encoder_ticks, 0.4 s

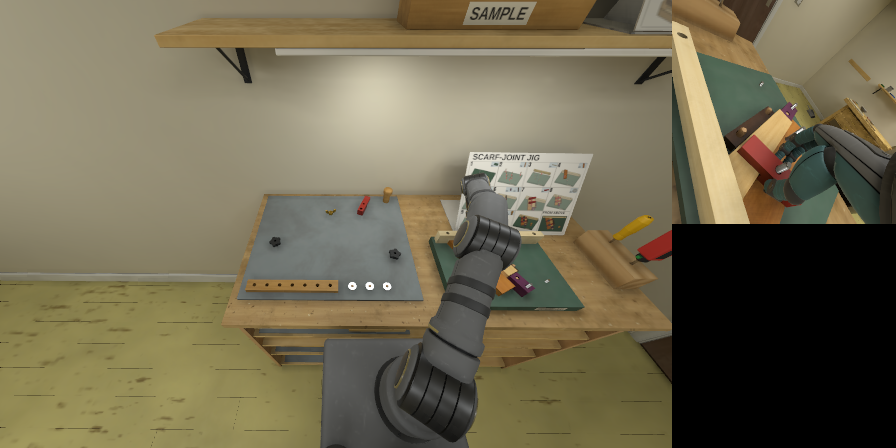R joints 31 57 6 54 -34 92 134, 451 -310 937, 2 -2 -100, -90 -43 -1, 24, tips 13 21 105, 21 57 105, 5 57 105. Torso joints 574. Base. Head 0 49. Camera 18 158 1543, 66 0 -75, 0 -100 0
2396,2700,2118,2666,1663,3099,3577,24,13,21,105,21,57,105,5,57,105,574,0,0,2048,2048,2601

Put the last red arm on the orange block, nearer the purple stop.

2369,2662,2120,2636,1664,3160,3546,38,13,15,105,21,64,105,5,65,105,574,0,0,2048,2048,2601
